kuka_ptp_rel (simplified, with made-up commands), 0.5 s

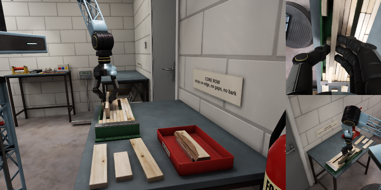R joints -77 57 -41 128 -91 -35 117, 422 321 113, 0 3 -100, 89 45 1, 10, tips 0 -18 176, 30 16 178, 0 15 178, -30 14 178. Torso joints 709. Camera 855 -524 336, -27 94 -22, 96 27 -3

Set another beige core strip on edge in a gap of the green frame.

PTP_REL {A1 0.84, A2 0.93, A3 0.86, A4 -0.21, A5 1.69, A6 0.32, A7 -1.68}
GRIP(0.0)
